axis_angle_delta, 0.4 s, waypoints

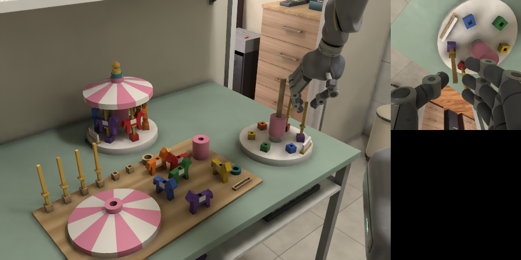R 297 -479 165, 18 -23 -96, 95 28 11, 21, tips 0 -24 176, 30 23 178, 0 21 178, -30 22 178. Base. Camera 273 569 635, 29 -82 -50, -94 -34 1

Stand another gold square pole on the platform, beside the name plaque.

position: 1.2 1.0 8.9; rotation: 0.68 0.26 -0.68 0.4; gripper: 2.1; thumb: 0.0 0.0 0.0; index: 0.0 0.0 0.0; middle: 0.0 0.0 0.0; ring: 0.0 -0.1 0.0
base: 0.0 0.0 0.0
